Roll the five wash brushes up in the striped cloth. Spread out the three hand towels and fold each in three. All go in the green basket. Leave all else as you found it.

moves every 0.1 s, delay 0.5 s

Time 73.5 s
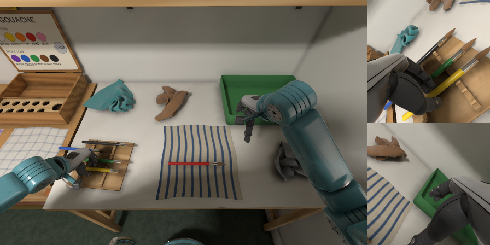C552 R548613332500600500500500600096t515488623i521606624m504606625e588603260 L416657313500600500492500400019t515470624i521436625m504436625e379584229 E500552

hold
Lt500498500i500502500m500501500
Lt500496500i500504500m500505500
hold
Lt500496500i500504500m500505500
Lt500497500i500504500m500505500
Lt500499500i500504500m500501500
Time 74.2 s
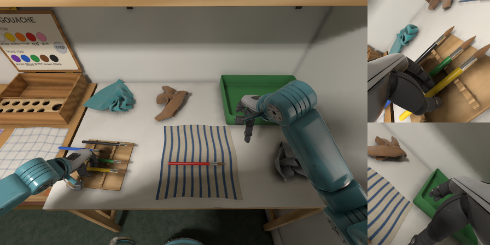C552 R548613332500600500500500600096t515488623i521606624m504606625e588603260 L416658314500600500492500400018t515470624i521436625m504436625e380585229 E500552

Li500501500
Lt500493498i500503499m500502499
Lt501487496i500506497m500504498
Lt501484494i500509496m500506497
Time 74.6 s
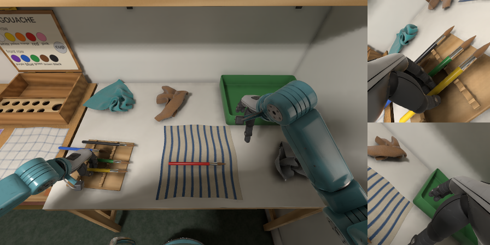C552 R548613332500600500500500600096t515488623i521606624m504606625e588603260 L416658313500600500492500400011t516467624i521440625m504441625e380585229 E500552

Lt501486495
Li499509497
hold
hold
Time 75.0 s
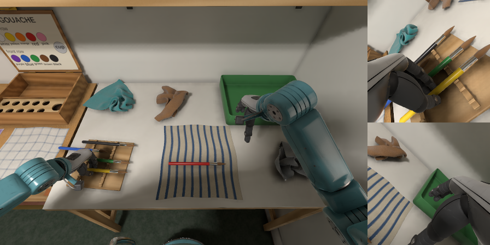C552 R548613332500600500500500600096t515488623i521606624m504606625e588603260 L416658313500600500492500400009t515466624i521442626m504442626e380585229 E500552

hold
hold
L500497500
L500495500
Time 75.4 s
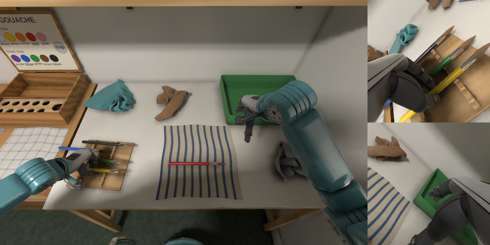C552 R548613332500600500500500600096t515488623i521606624m504606625e588603260 L416658313500600500492500400007t516464624i521442625m504442625e380585229 E500552

L500492500
L501490500e494491503
L503486500e493491503
L506482500e495493502
L510482500
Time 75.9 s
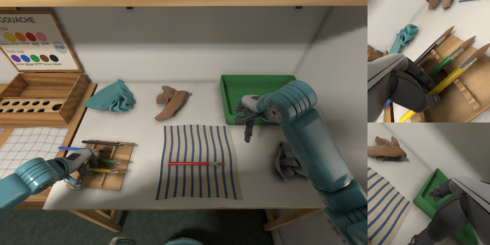C552 R548613332500600500500500600096t515488623i521606624m504606625e588603260 L416658313500600500492500400007t515464624i521442625m504443625e380585229 E500552

L515484500
L521489500502500500500
L526494500504499499500
L533497500505499499500
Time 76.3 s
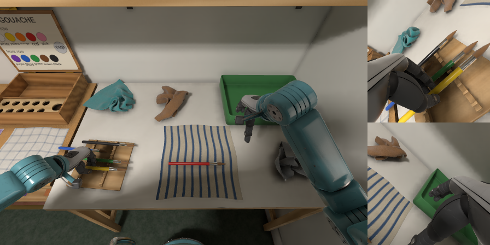C552 R548613332500600500500500600096t515488623i521606624m504606625e588603260 L416653313500600500492500400007t515464624i521442625m504443625e378582230 E500552

L539497501506499500500
L545498501506498500500
L549498501506498500500
L551498501506499500500
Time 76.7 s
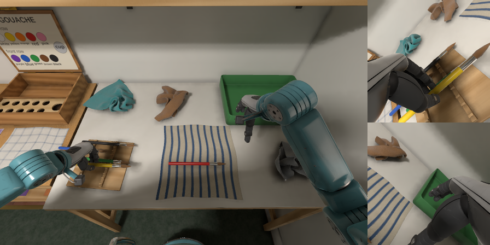C552 R548613332500600500500500600096t515488623i521606624m504606625e588603260 L423647313500600501492501400007t515464624i521442625m504443625e378583231 E500552

L551499502506499500500
L549500501505499499500e539523505
L546500501505499499500e537519504
L544501501506499500500e538516503
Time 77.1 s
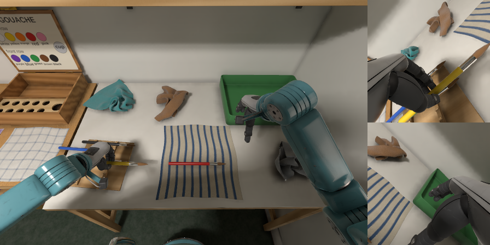C552 R548613332500600500500500600096t515488623i521606624m504606625e588603260 L439645314500600509494509401007t515464624i521442625m504443625e388595230 E500552

L545503501505499500500e539514502
L546504501505499500500e540512503
L546506501505499500500e540510503
L545508501505499500500e539507503
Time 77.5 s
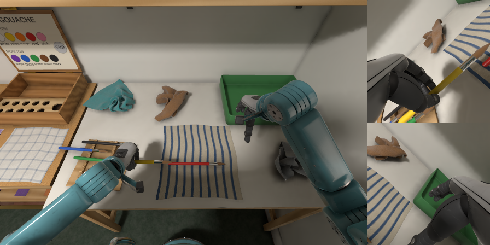C552 R548613332500600500500500600096t515488623i521606624m504606625e588603260 L460645315501598517496518402007t515464624i521442625m504443625e405607232 E500552

L544509501505499499500
L540509501505499499500
L535510501505499500500
L527510501505500500500
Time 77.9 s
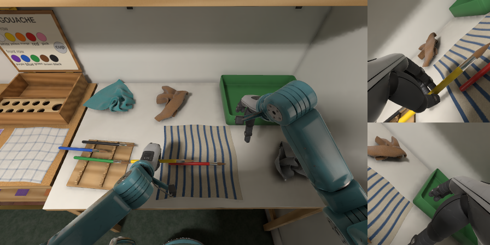C552 R548613332500600500500500600096t515488623i521606624m504606625e588603260 L480646316500597525498525403007t515464624i521442625m504443625e422614233 E500552

L518509500504500499500
L511508499
L506508499
L504508500
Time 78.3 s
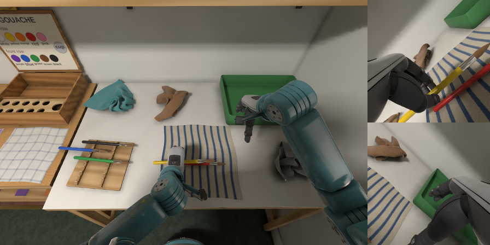C552 R548613332500600500500500600096t515488623i521606624m504606625e588603260 L498649317500595532500532405007t515464624i521442625m504443625e439616234 E500552

L504508501500500500500
L503508501
L502507500
L502507500
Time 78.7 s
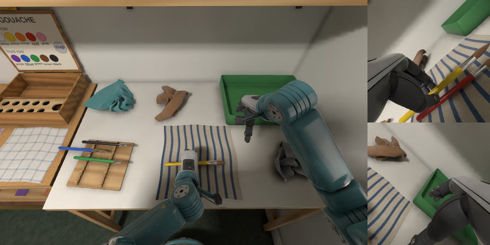C552 R548613332500600500500500600096t515488623i521606624m504606625e588603260 L507653317500593537500537407007t515464624i521442625m504443625e446616234 E500552

L501508500
hold
L500502499
hold
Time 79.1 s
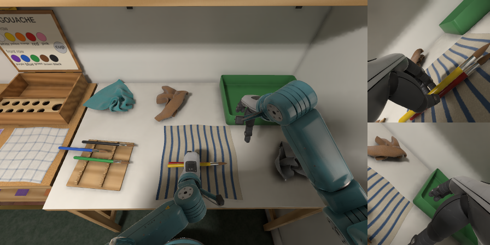C552 R548613332500600500500500600096t515488623i521606624m504606625e588603260 L509656317500593537500537407007t515464624i521442625m504443625e448615235 E500552

hold
Lt500490497i500508498m501504499
Lt500497499i500503499m500501499
Lt500501500i500499500m500499500
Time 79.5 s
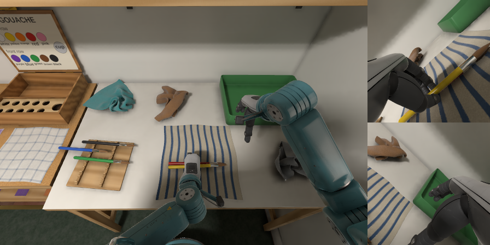C552 R548613332500600500500500600096t515488623i521606624m504606625e588603260 L509660317500593537500537407007t515464624i521442625m504443625e449615235 E500552

Lt500501500i500498500
Lt500501500i500498500m500498500
Lt500502500i500498500m500498500
hold
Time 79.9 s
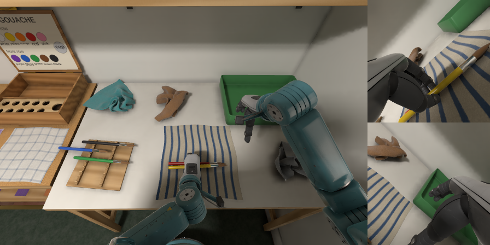C552 R548613332500600500500500600096t515488623i521606624m504606625e588603260 L509660317500593537500537407007t515464624i521442625m504442625e449615235 E500552

Lt500501500i500498500m500498500
Lm500498500
Lt500501500
Li500499500
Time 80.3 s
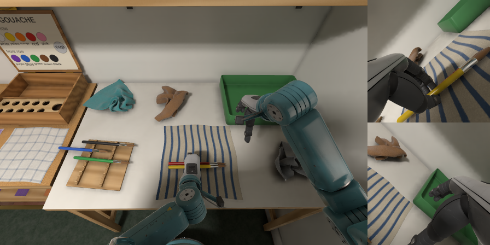C552 R548613332500600500500500600096t515488623i521606624m504606625e588603260 L509660317500593537500537407010t515466624i521441625m504441625e449615235 E500552

hold
hold
L500498499
L500495498t500501500m500499500
L500493498e498500501
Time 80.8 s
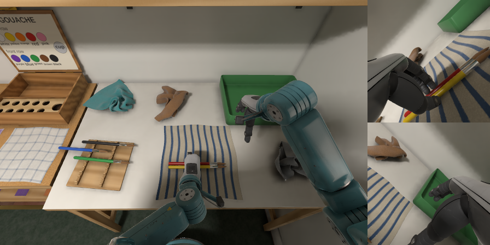C552 R548613332500600500500500600096t515488623i521606624m504606625e588603260 L509660317500593537500537407016t515469624i521438625m504438625e449615235 E500552

L500492498i500499500e497500501
L497489499
L493487499t500501500i500499500m500499500
L489484499i500499500
L487484499
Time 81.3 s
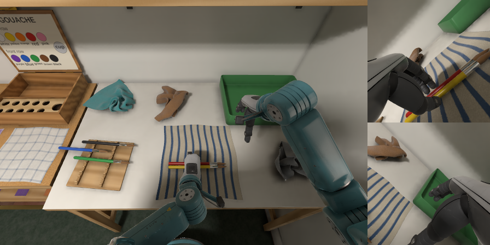C552 R548613332500600500500500600096t515488623i521606624m504606625e588603260 L509658316500593537500537407017t515469624i521437625m504437625e448615235 E500552

L491490500
L497496500
hold
hold
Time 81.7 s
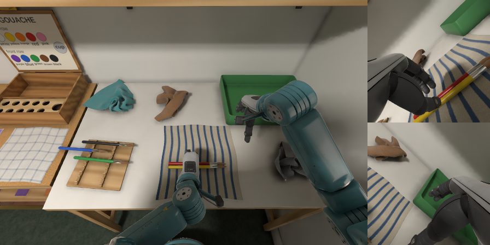C552 R548613332500600500500500600096t515488623i521606624m504606625e588603260 L507653316500593537500537407018t515470624i521436625m504436625e446616234 E500552

L476497503495501501500
L454493506490502501500e463499505
L445492507487503500500e455496509
L446492507487503500500e457493511
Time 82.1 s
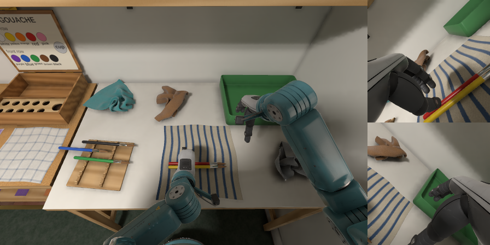C552 R548613332500600500500500600096t515488623i521606624m504606625e588603260 L504649316500593537500537407019t515470624i521436625m504436625e443616233 E500552

L449492506487503501500e459490512
L450494506487503501500
L451496506487503500500
L453498506488502500500
